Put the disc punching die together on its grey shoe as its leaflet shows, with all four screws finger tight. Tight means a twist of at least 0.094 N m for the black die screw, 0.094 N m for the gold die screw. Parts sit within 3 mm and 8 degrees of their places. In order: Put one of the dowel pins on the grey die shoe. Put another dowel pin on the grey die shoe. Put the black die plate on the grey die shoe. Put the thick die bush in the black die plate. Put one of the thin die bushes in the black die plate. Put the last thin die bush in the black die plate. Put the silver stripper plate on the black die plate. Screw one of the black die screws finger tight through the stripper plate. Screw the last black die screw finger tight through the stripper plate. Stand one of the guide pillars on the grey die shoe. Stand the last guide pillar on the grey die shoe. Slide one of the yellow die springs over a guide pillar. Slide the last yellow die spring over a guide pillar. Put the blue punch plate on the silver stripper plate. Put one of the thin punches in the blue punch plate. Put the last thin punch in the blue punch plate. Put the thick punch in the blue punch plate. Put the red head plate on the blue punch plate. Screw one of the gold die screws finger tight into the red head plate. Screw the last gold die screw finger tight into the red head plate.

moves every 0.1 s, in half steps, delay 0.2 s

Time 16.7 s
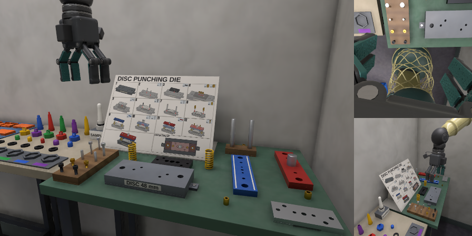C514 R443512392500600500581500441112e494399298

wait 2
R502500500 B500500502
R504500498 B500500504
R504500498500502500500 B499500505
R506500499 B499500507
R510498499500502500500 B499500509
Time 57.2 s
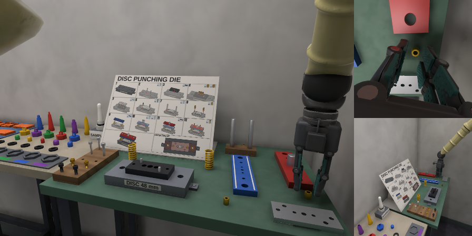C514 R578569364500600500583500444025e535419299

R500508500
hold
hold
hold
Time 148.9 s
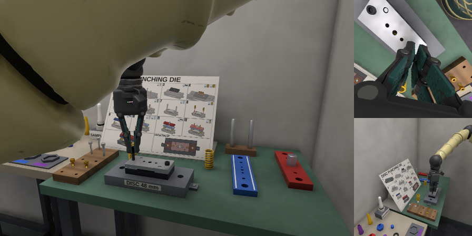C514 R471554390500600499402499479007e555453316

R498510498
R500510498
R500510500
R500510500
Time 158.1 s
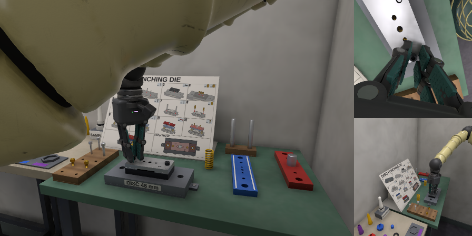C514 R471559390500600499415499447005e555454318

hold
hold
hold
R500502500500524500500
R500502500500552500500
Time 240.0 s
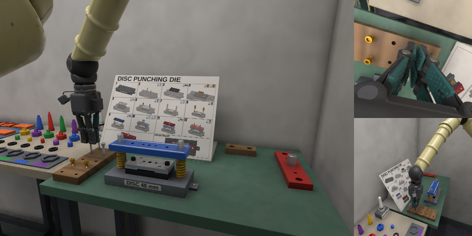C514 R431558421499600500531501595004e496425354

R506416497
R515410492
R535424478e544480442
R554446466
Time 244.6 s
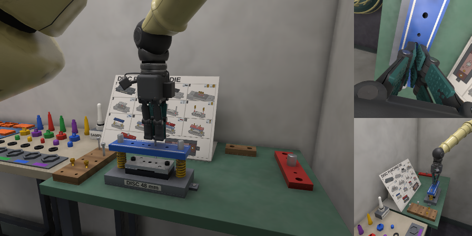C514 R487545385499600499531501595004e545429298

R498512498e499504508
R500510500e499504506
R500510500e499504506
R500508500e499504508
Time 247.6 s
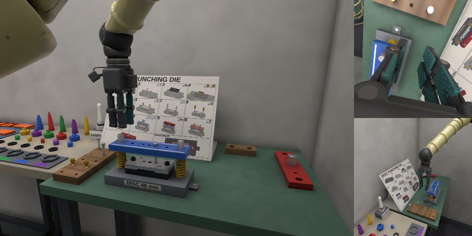C514 R459542410500600498531502595030e521421329

R422522566
R436526555
R451530541
R471530523
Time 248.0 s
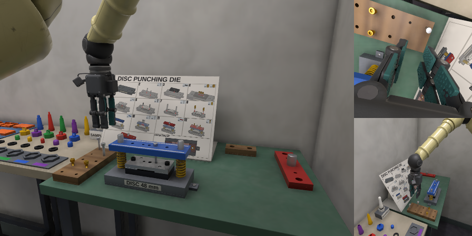C514 R441546424500600498531502595030e506424347

R487528511e494516521
R496520504
R500512502
R500506500
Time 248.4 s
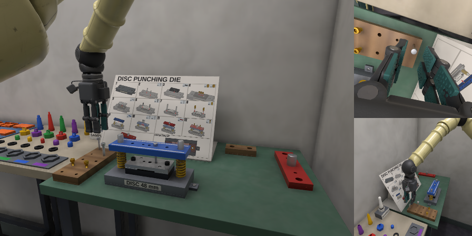C514 R434554430500600499531501595030e499428356

hold
hold
hold
hold
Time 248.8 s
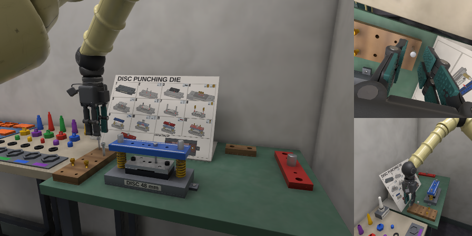C514 R434555431499600499531501595030e499428356

R502508500
R504518500
R504522500
R500522500
R500516498
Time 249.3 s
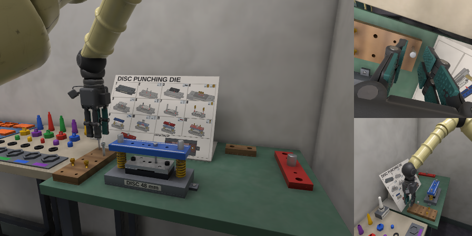C514 R435558431499600499531501595030e499429357

R500510498
hold
hold
hold
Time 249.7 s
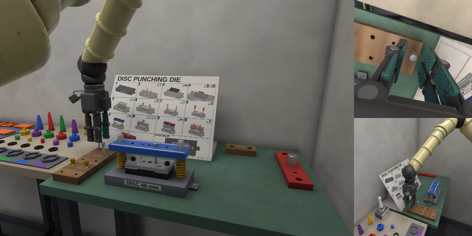C514 R435560430499600499531501595030e498430358

R500500500500500500470
hold
hold
hold
hold
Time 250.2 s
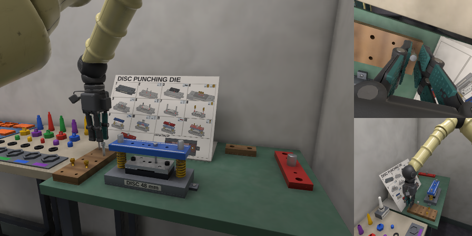C514 R435560431499600499531501595006e498430358

hold
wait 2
R498486500
R498472500
R500454500
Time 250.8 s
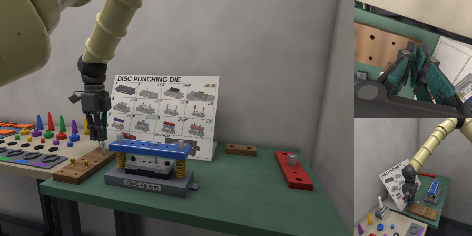C514 R435560431499600499531501595004e498430358

R502442496
R511432487e526478461
R523432476
R543442460500500500500
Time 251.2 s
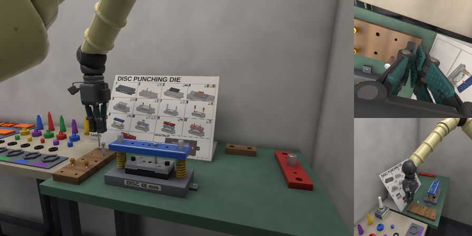C514 R435552430499600500531501595004e499426354

R558456444
R569466435
R574470432e567488419
R574470430e569494417
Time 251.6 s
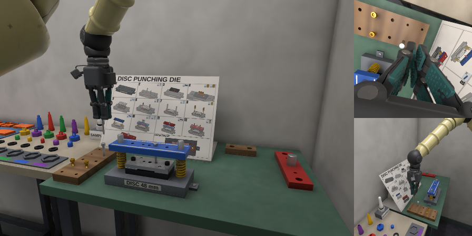C514 R443539422499600500531500595004e509421341

R574470430498500498500e566496415
R574470430e562500410
R572472431e560506408
R567474435498500498500e556510412
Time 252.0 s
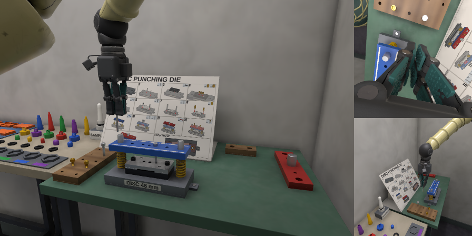C514 R459532407499600500531500595004e524419322

R563478440e549512419
R549496453e538514444
R534514469e526514469
R518526484e511510491
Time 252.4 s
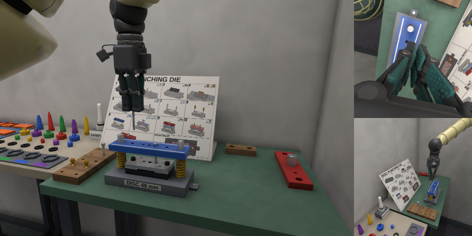C514 R474527393499600500531500595004e537421302

R507524493e504506502
R500518496e499502508
R500512500e499502506
Re500502504
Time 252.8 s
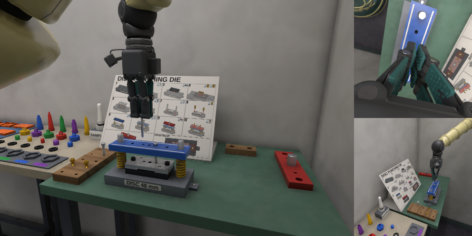C514 R478531388499600499531501595004e541424298

hold
hold
hold
R498502500
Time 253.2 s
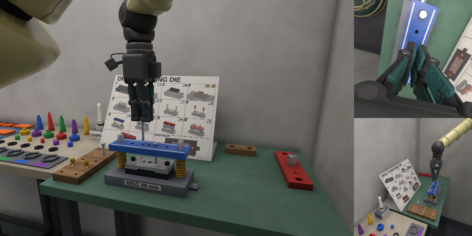C514 R479533388500600499531501595004e541424299

R498506498
R498508498
R498510498
R498510500
R500510500
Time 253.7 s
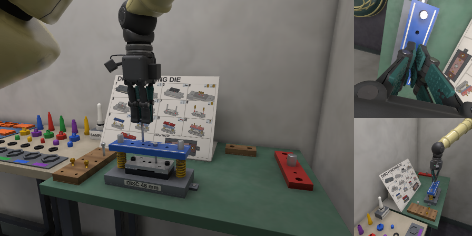C514 R478534388499600499531501595004e541424299

R500510500
R498510500
R498512500
R498510500
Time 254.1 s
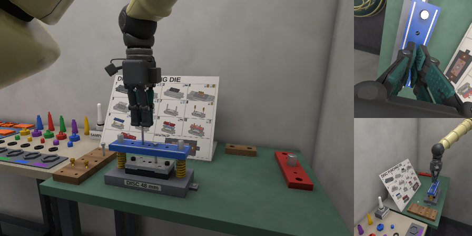C514 R478536388500600499531501595004e541424300

R498510500500500500500
R500510500e503506506
R500510500e506508505
R500510500e502506504
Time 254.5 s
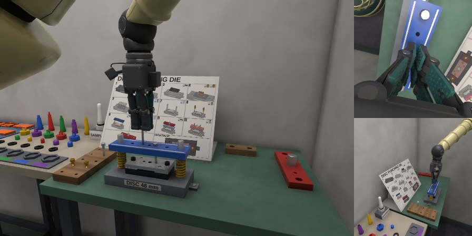C514 R478539388500600499531501595004e540424302

R498512498e499502506
R498510500e499502506
R498510500e499502506
R500512498e499504506
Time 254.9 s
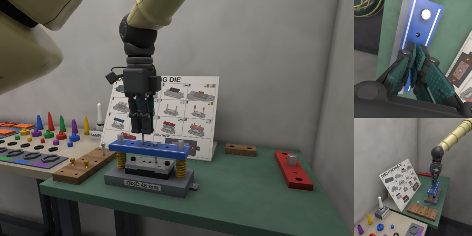C514 R478541388500600499531501595004e541426303

R500512498e499502506
R498510500e499502506
R498510500e499502508
R500510500e501504506
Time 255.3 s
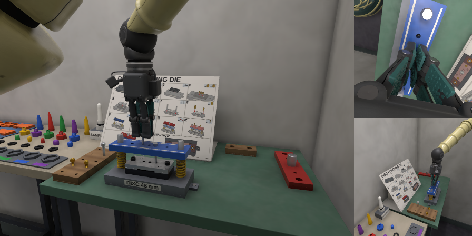C514 R478544388500600499531501595004e541426304

R500510500e501504506
R498510500e499504506
R498510500e499502506
R498510500e499502506
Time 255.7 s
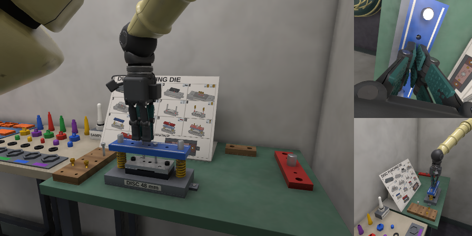C514 R478546388500600499531501595004e540427306

R500510498e501502506
R500510498e499502506
R498508500e500502504
Re500502504
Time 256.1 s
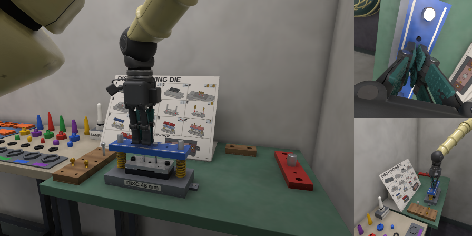C514 R478548388500600499531501595004e540427307

R498502500
hold
hold
R498500500
hold
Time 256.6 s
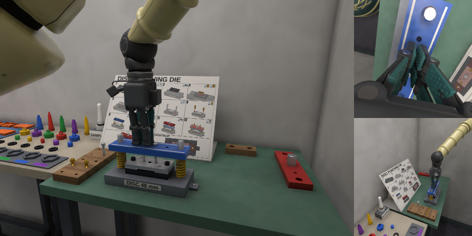C514 R478549388500600499531501595004e541427307

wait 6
R500500500500500500511
hold
hold
hold
hold
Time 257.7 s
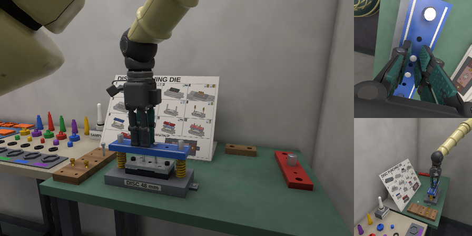C514 R478549388500600499531501595017e541427307

hold
R500492500
R498480500
R496460502
R492446503
R481452512
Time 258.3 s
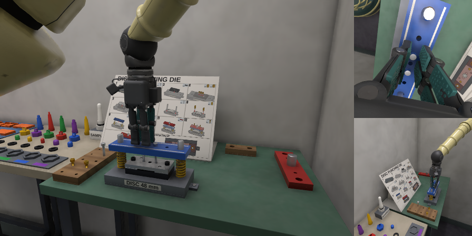C514 R478546388500600499531501595017e540426305

R465468524500500500515e477486524
R445490540e462486554
R432504551e448484575
R421512556e438488586
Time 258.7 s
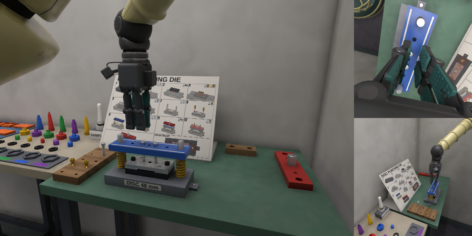C514 R474537390500600500531500595019e537423305

R417514559
R417516561
R419516562
R423522556e442510574
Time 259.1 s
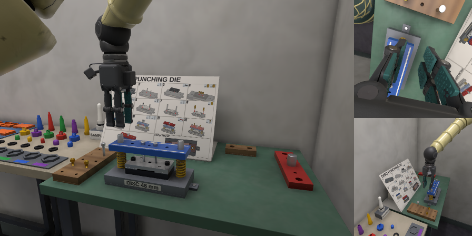C514 R459539402500600499531501595032e524420323

R432530549502500502500e450518569
R454542535e462518556
R471550523e471518545
R485544510502500502500e485516531
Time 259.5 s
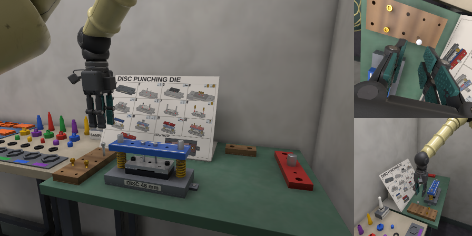C514 R443544415500600499531501595032e510421340

R494534503
R498520500
R500512498
hold
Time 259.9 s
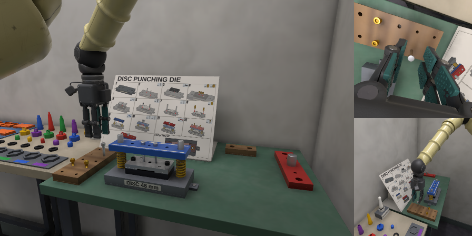C514 R439554418499600499531501595032e506425348

hold
hold
R500508502
R502518502
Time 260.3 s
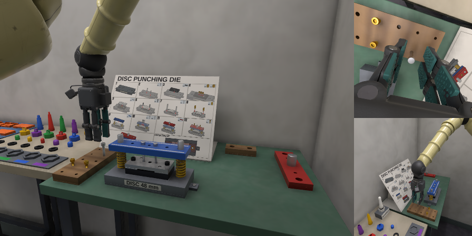C514 R439555418499600500531500595032e506425348

R502524500
R502522500
R500516500
R500510500
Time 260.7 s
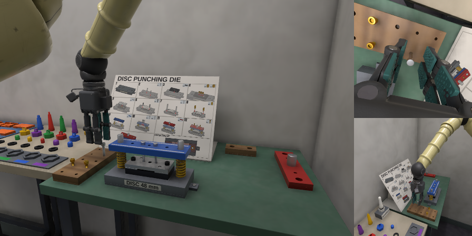C514 R439558418499600500531501595032e505426350

hold
hold
hold
R498500500498500500468
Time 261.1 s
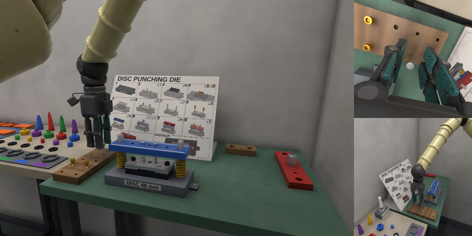C514 R439560418499600500531500595032e505427351

hold
R500500500500500500500
hold
hold
hold
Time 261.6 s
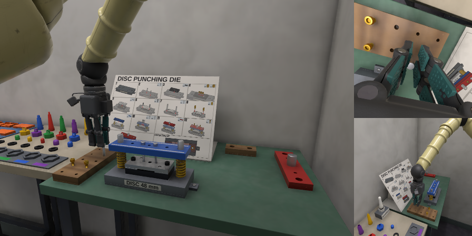C514 R439560418499600499531501595013e505427351

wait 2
R498486500
R498472500
R500450500
R500434498e518482468
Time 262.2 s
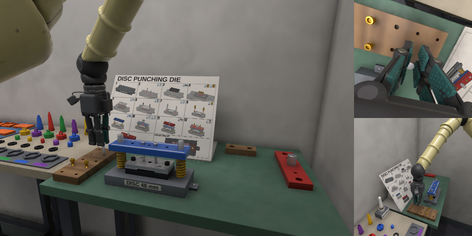C514 R439558418499600499531501595013e505426350

R504420496e523480458
R511412491e524474450
R529422477e535476441
R546440465e547482435
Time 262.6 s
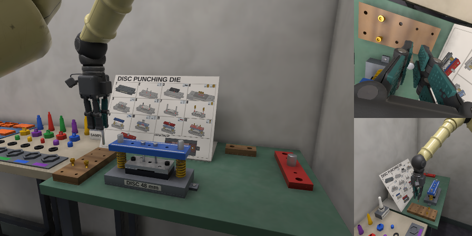C514 R440544418499600500531501595013e508422344

R568462451e560492426
R581478440e569500417
R588482435500500498500e574506411
R588482435e572510409
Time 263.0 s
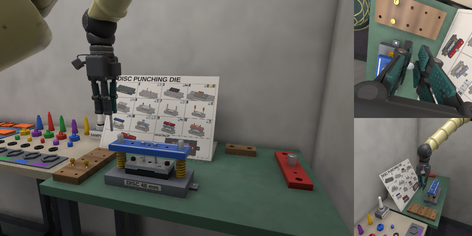C514 R451532409498600500531501595013e518418329

R586484435e570516407
R581488438e564522410
R568494449e550522427
R548502463e536518450
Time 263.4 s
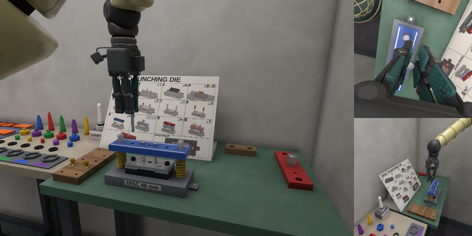C514 R470529395498600501531500595013e534421309

R526516479
R513524491500500498500
R504520498
R500512500
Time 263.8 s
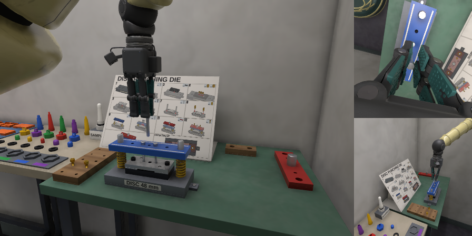C514 R479530388499600500531500595013e543426297

hold
R498502500
hold
hold
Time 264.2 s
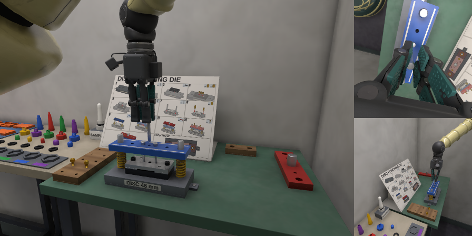C514 R479533388499600500531500595013e543426298

hold
R500502500498500500500
R498508500
R498510502
R498510500
R500510500
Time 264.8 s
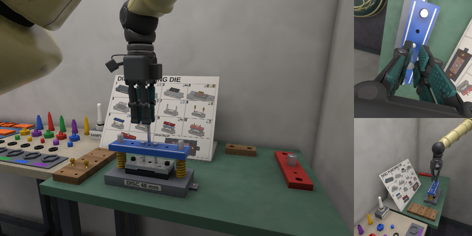C514 R479534388499600500531501595013e543426298

R500512500
R500512500
R498510500
R498510500
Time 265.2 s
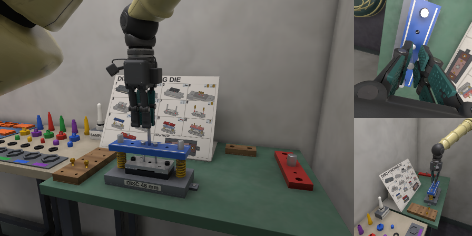C514 R479537388499600499531501595013e542426300

R498510500
R500510500
R500510500e503506506
R500510500e501506508
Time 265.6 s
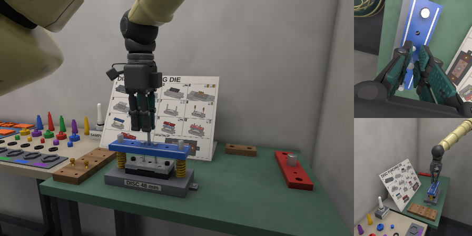C514 R479539388499600499531501595013e542427301

R500512500e499504508
R498512500e499504506
R498510500e499504506
R500510500e499502506
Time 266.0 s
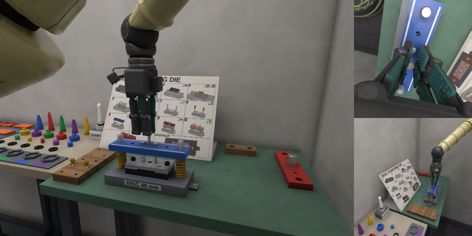C514 R479541388499600499531501595013e543427302

R500510500e499502506
R500510500e499502506
R500510500e499502506
R500510500e499504508
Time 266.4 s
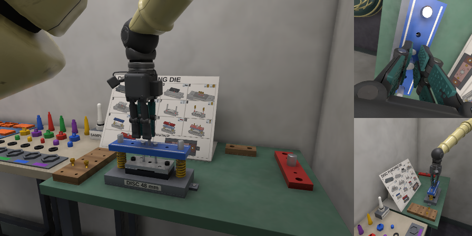C514 R479544388499600499531501595013e543428304

R500510500e499504508
R500510500e497504508
R500512500e497502508
R498512500e497502508
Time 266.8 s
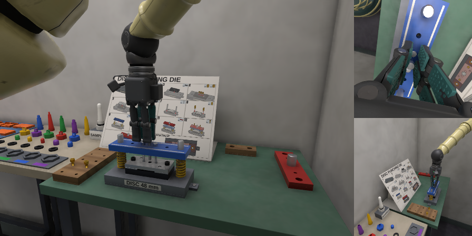C514 R479546388499600499531501595013e543429305

R500510500e499504506
R500508500e499504506
R500508500e499502506
Re500502504
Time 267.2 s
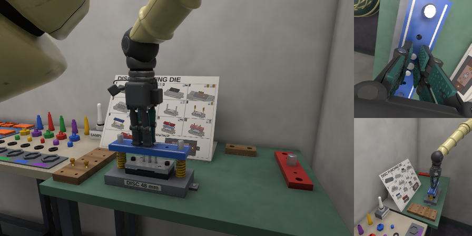C514 R479549388499600499531501595013e543429306

hold
R500500500500500500500
hold
hold
hold
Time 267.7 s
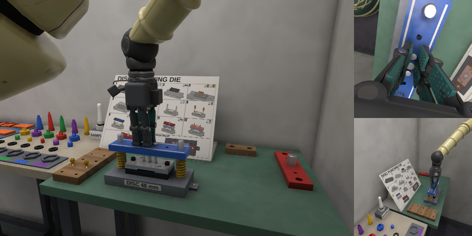C514 R479549388500600499531501595013e542429306

hold
hold
R500500500500500500513
hold
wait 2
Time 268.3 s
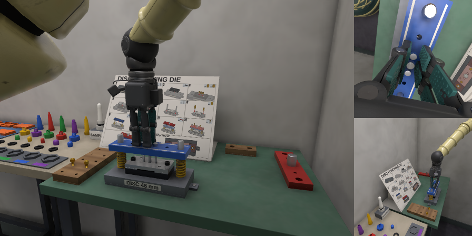C514 R479549388500600499531501595026e543429306

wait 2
R498492500
R498480500
R498458500
R498442500
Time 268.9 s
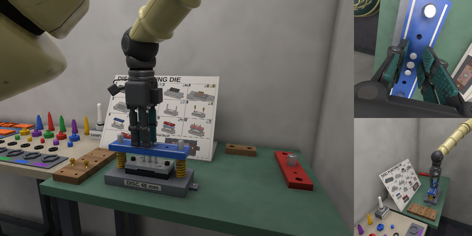C514 R479548388500600499531501595026e542429306

R500434498e501488468
R500438498e503492472
R500452500e500492480
R498470500e497494490
